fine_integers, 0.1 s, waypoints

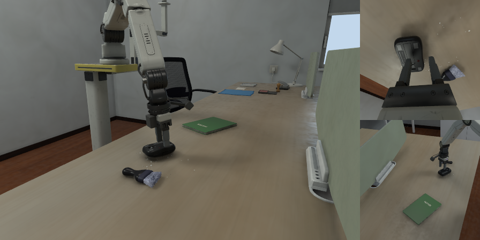R 541 -299 810, 5 8 -100, 85 -53 0, 36. Camera 885 -887 1071, -42 86 -28, 90 44 1
54126,-29943,81049,-27062,-14912,-1332,3633

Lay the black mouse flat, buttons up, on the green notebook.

54115,-29799,81253,-27278,-15035,-764,3633
